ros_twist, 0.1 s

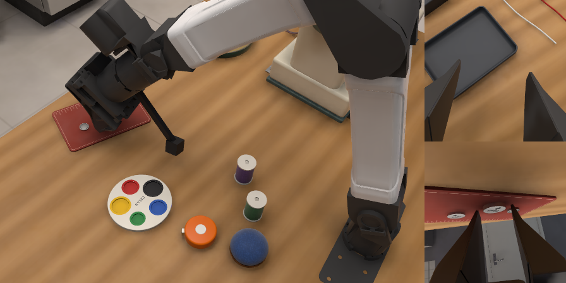R 516 -233 18, 64 13 -75, -18 98 1, 36. L 326 353 126, 55 -44 -71, -73 -67 -14, 75. Camera 129 96 596, 29 -54 -79, -83 -55 7

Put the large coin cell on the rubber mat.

right_twist: {linear: {x: -0.021, y: -0.003, z: 0.014}, angular: {x: -0.01, y: 0.12, z: 0.00}}
right_gripper: {position: 0.036}
left_twist: {linear: {x: 0.000, y: 0.000, z: 0.000}, angular: {x: 0.00, y: 0.00, z: 0.00}}
left_gripper: {position: 0.075}
